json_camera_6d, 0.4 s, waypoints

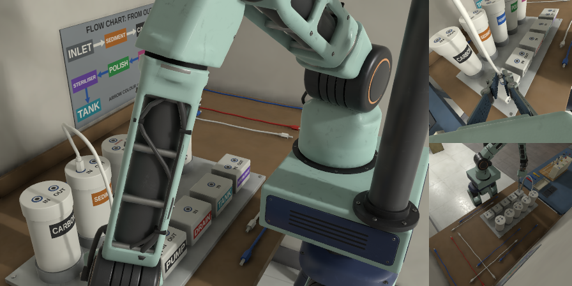R -155 195 723, -21 18 96, 96 -13 24, 14. Base. Camera 626, 1 -88 -48
{"arm": {"position": [-0.155, 0.195, 0.723], "rotation": [-0.170, -0.975, 0.144, 0.962, -0.132, 0.237], "gripper": 0.014}, "base": [0.000, 0.000, 0.000]}

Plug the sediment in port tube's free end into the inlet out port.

{"arm": {"position": [-0.155, 0.203, 0.728], "rotation": [-0.170, -0.975, 0.146, 0.962, -0.132, 0.237], "gripper": 0.000}, "base": [0.000, 0.000, 0.000]}
